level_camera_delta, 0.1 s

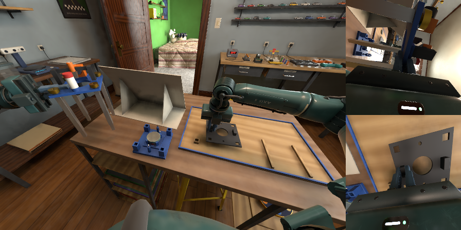R 175 379 392, 4 99 15, 98 0 -22, 11. L -360 180 371, 93 -1 36, -1 -100 -1, 8. Base. Head -13 38. Camera 434, 0 62 79, 100 0 0

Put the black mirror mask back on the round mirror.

R471487486500500500489 L500498500501500499493 B500500500
